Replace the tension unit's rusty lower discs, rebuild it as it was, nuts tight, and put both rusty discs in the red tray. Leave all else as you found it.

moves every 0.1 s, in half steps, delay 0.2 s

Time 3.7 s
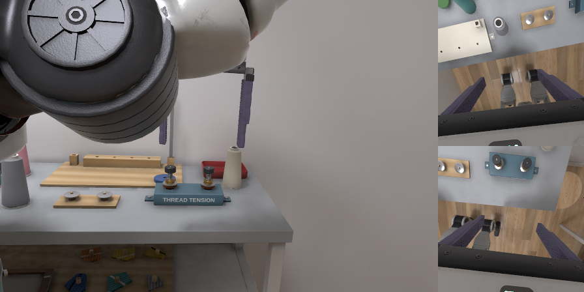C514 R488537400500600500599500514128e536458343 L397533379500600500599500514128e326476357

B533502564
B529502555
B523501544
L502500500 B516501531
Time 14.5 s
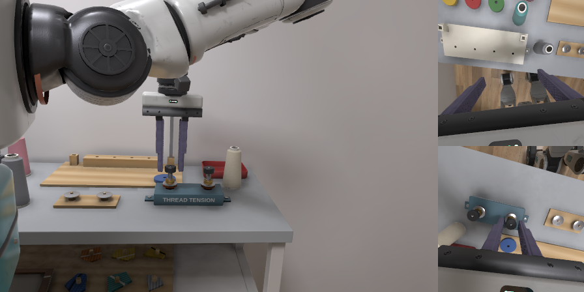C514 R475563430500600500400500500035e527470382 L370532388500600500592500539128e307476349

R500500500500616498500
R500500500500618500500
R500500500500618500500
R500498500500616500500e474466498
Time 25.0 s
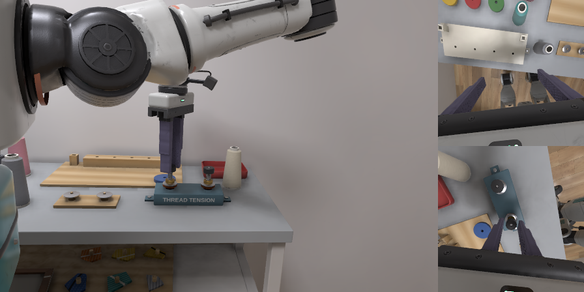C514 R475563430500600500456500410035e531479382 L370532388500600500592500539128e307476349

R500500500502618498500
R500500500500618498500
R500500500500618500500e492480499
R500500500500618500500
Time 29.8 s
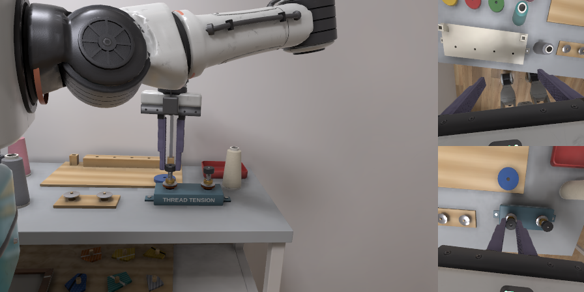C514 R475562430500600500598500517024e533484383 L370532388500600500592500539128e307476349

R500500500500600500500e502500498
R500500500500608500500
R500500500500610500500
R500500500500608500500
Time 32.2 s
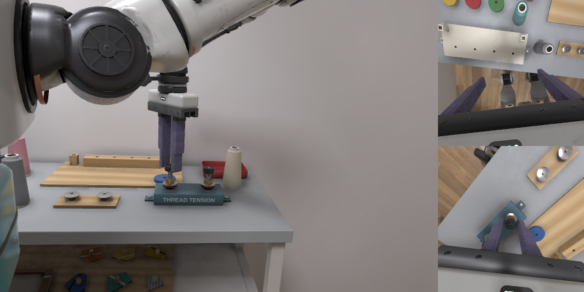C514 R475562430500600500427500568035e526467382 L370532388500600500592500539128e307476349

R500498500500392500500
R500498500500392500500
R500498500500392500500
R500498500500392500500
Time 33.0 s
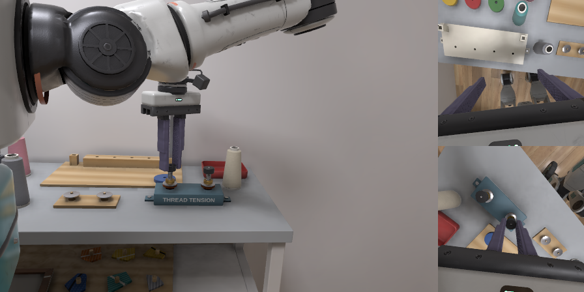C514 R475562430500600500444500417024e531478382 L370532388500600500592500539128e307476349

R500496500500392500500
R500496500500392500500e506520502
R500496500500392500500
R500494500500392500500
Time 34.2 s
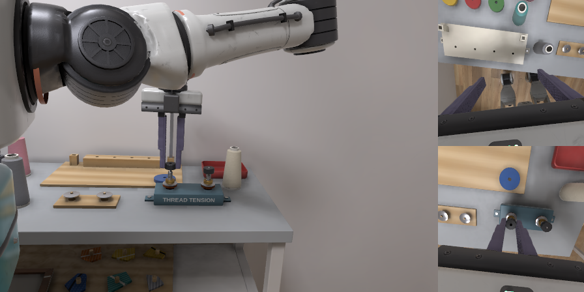C514 R475561430500600500596500529024e533485383 L370532388500600500592500539128e307475349

hold
hold
R500484496500502500500
R501470488500508500500
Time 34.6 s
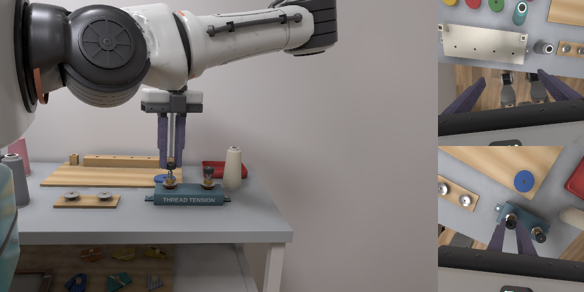C514 R475561430500600500589500546024e533485383 L370532388500600500592500539128e307476349

R505474458500526500500e525554478
R509490427500544500500
R509508423500562500500
R508526433498572498500e507622478
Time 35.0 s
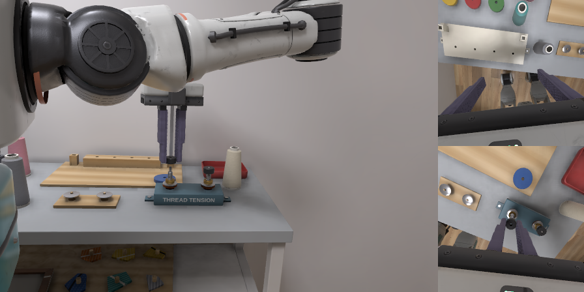C514 R476556423500600500594500534024e538498378 L370532388500600500592500539128e307475349

R505558460496572498500e500576476
R503586484496564498500e506538474
R502590498500542500500e506516476
R500580500502520500500e503518482
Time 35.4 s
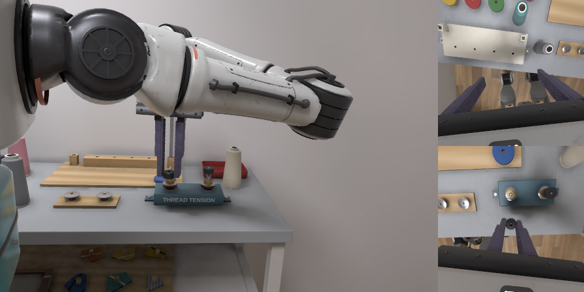C514 R477565412500600500598500482024e539517373 L370532388500600500592500539128e307475349

R500552500e501514488
R500526502500502500519e500510496
R500510500500500500500e500504498
hold
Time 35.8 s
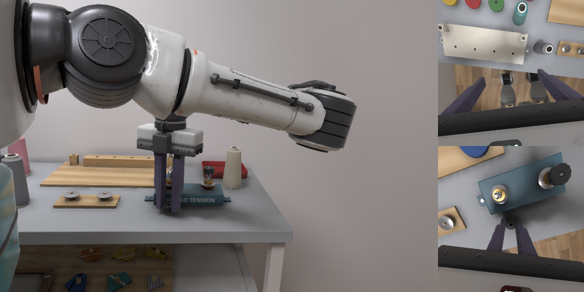C514 R477579412500600500595500468024e539520370 L370532388500600500592500539128e307476349

hold
hold
hold
hold
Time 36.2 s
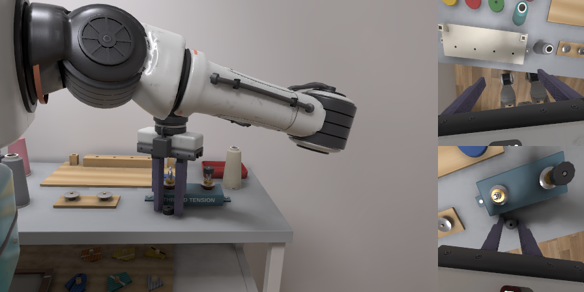C514 R477581412500600500595500468043e539520370 L370532388500600500592500539128e307475349

hold
R500478500
R500454500500504500500
R500426500500522500500
R498406504500540500500
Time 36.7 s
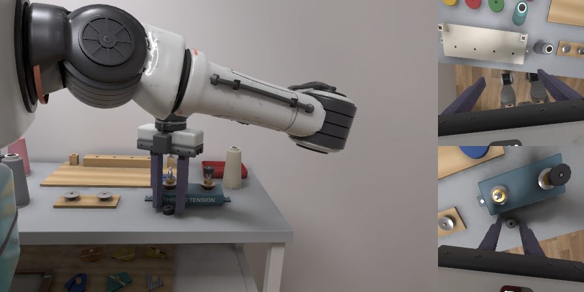C514 R477577412500600500595500468043e539520370 L370532388500600500592500539128e307475349

R497406518498560500500
R495418540498576500500
R492450569500582500500
R491484583500582500500e472384534
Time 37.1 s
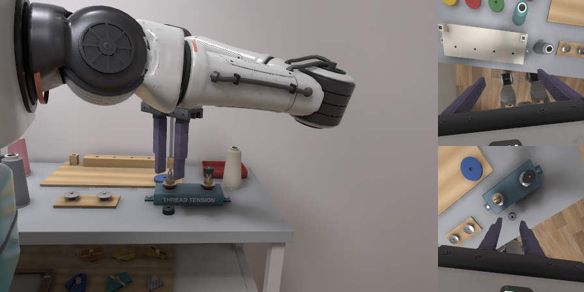C514 R477556417500600500572500430043e539504377 L370532388500600500592500539128e307475349

R492522563500576502500
R496552532502566502500
R501570512502542500500
R500574504502520500500
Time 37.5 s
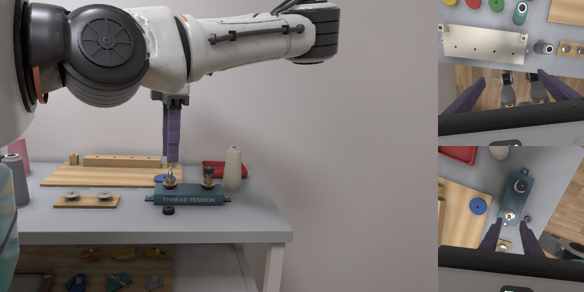C514 R475557429500600499528499404043e534488382 L370533388500600500592500539128e307475349

R500556500
R500530500500502502500
R498510500
hold
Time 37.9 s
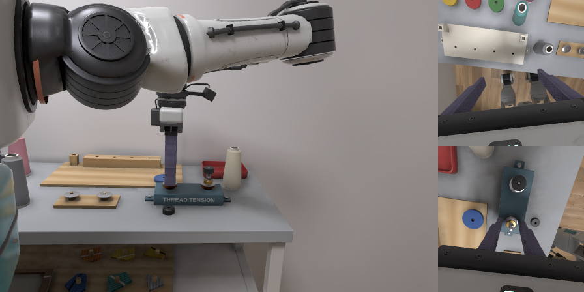C514 R475570430500600500513500401043e533488384 L370532388500600500592500539128e307475349

R500500500
hold
R500500500500500500482
hold
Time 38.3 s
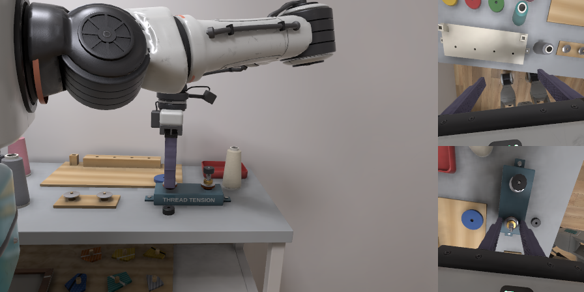C514 R475571430500600500513500401043e533489384 L370532388500600500592500539128e307475349

hold
hold
hold
hold
R500500500500500500493
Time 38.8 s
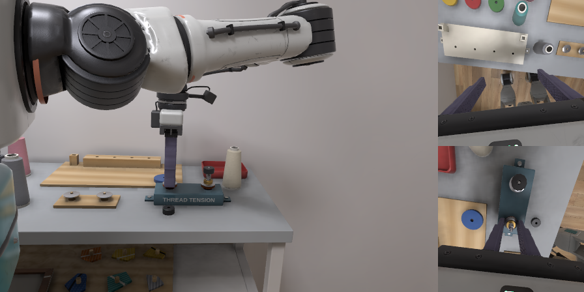C514 R475571430500600500513500401031e533489384 L370532388500600500592500539128e307475349

R500500500500500500504
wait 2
R500488500
R500474500
R500454500
R500440500
R502446500
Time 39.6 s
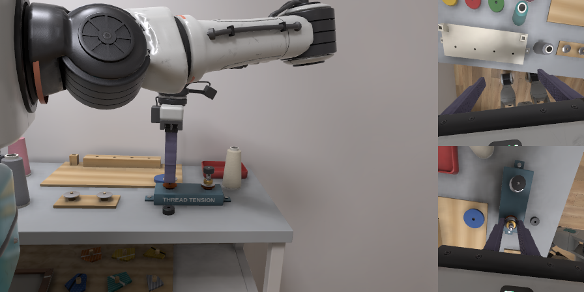C514 R475565430499600500513500401032e534488383 L370532388500600500592500539128e307475349

R506460500
R522478503
R538496506
R547512507
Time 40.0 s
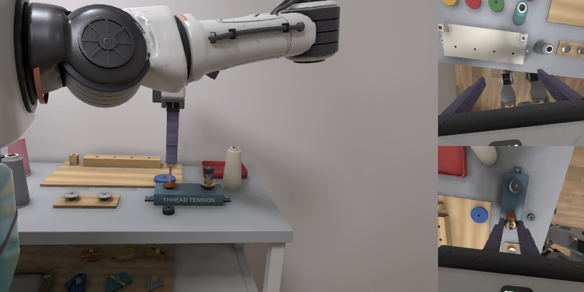C514 R477556430500600500513500401032e535489381 L370532388500600500592500539128e307475349

R544526505500500498500
R528544502
R512558501
R504558500
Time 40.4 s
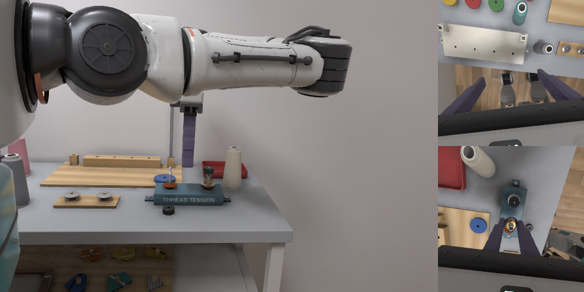C514 R486562431499600500513500401032e538502378 L370532388500600500592500539128e307475349

R500548500
R498532500
R500518500
hold
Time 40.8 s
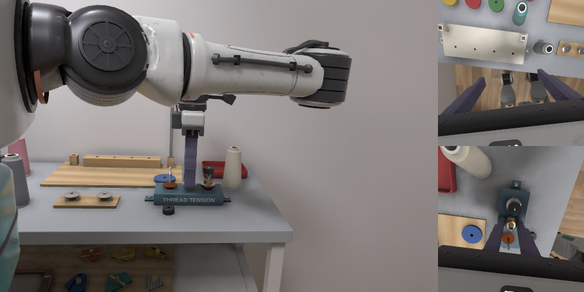C514 R486572431500600500513500401032e538504377 L370532388500600500592500539128e307475349

hold
hold
R498500500500500500511
hold
hold
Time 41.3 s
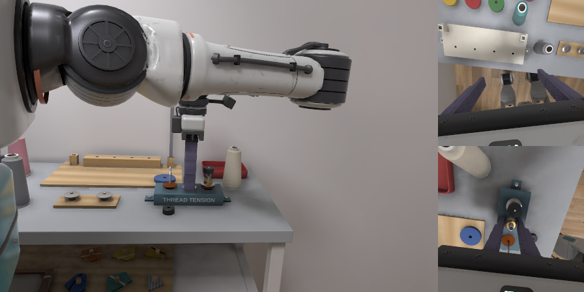C514 R486573431500600500513500401032e539505377 L370532388500600500592500539128e307475349

hold
hold
hold
R496500500
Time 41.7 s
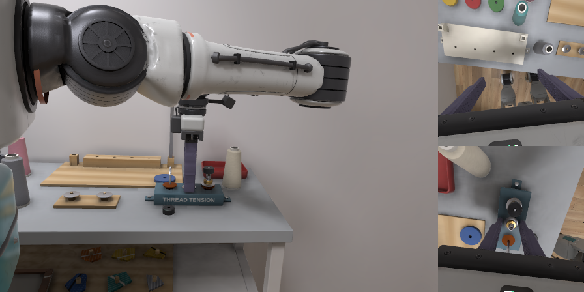C514 R486574431500600500513500401043e538504377 L370532388500600500592500539128e307475349

R484498499
R472498496
R460496495e482440525
R458496495e480448525
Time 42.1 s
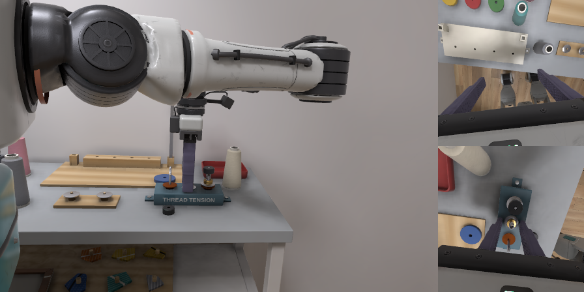C514 R484573431500600500513500401043e537497380 L370532388500600500592500539128e307475349

R466496496e479458521
R478498497
R490500499
hold
